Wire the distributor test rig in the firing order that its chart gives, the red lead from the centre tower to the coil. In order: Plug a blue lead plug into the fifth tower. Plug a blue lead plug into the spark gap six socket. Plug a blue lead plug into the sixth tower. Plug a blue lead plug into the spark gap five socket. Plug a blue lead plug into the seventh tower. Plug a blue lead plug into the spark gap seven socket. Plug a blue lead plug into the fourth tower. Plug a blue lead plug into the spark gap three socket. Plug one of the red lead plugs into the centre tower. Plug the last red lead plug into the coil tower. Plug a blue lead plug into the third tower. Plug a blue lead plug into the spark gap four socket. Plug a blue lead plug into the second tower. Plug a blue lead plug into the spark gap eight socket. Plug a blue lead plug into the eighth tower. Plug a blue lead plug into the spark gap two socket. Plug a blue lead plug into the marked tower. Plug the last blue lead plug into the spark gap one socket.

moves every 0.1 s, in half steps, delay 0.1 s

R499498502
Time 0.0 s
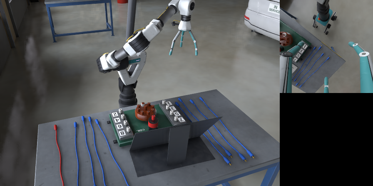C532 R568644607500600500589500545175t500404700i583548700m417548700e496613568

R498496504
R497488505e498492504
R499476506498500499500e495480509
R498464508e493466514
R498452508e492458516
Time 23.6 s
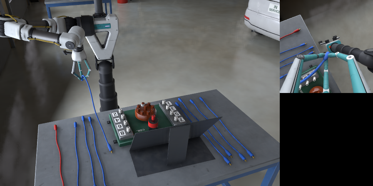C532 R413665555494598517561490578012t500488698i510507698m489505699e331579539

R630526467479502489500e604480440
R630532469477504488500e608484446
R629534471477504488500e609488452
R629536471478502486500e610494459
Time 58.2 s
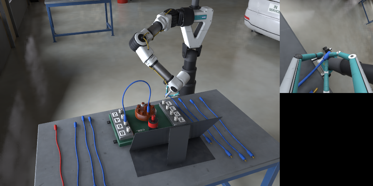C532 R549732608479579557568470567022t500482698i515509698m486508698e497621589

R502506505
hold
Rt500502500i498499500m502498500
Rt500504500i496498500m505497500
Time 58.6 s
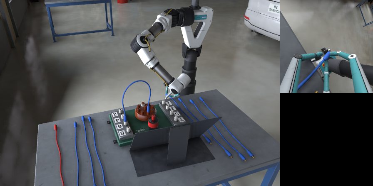C532 R549734608478577560567468566029t500479699i518510699m482511700e499623588

Ri496498500
Rt500504500i496498500m504497500
Rt500504500i496498500m505497500
Rt500504500i496498500m505497500
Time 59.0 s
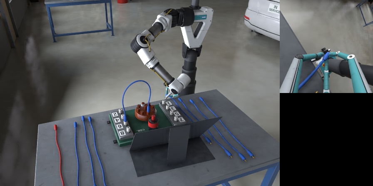C532 R549734608478577560567468567019t500484699i514508699m487507700e499623588

Rt500501500i498499499m502499499
Rt500508497i488493495m512493494
Rt500517493i478487490m523487489
Rt500522490i472484486m529483485
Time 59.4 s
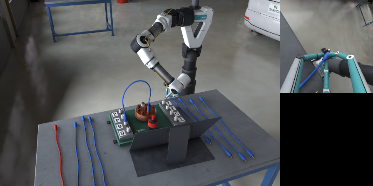C532 R549734608478577560567468567013t500486699i512506699m490506699e499623588

R501496503
R501486503t500520493
R501472503t500519493
R502454501
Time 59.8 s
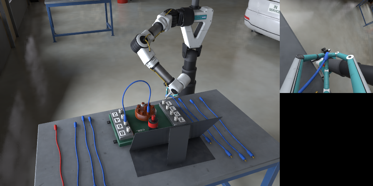C532 R549734608478577560567468566011t500488697i511506698m490506699e499623588

R501444503
R501454503
hold
hold
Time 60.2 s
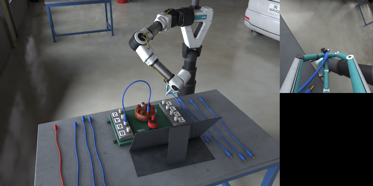C532 R549726608478577559567468567011t500488698i511506698m490506699e496619590

hold
hold
hold
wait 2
Ri473485487m528482485
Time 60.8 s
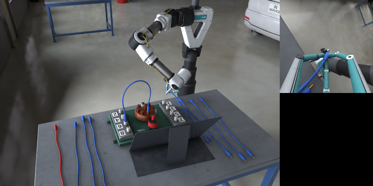C532 R549725608478577560567468566011t500488698i511506698m490506699e496619590

hold
hold
hold
hold
hold
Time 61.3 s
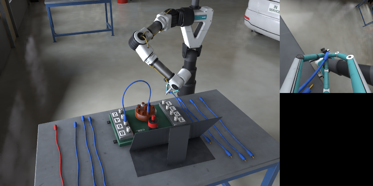C532 R549725608478577560567468566011t500488698i511506698m490506699e496619590

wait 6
R506482506496500498500
R511462508491498495500
R521426516485498490500
R530398520478496486500
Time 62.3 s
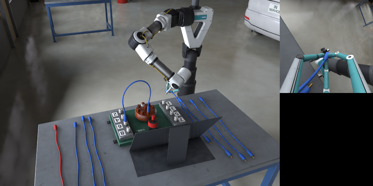C532 R549723609479578558567468567011t500488698i510506698m490506699e495618590

R534376525474496484500e443434544
R537364529471494482500
R539358530469494481500
R539358530470494480500
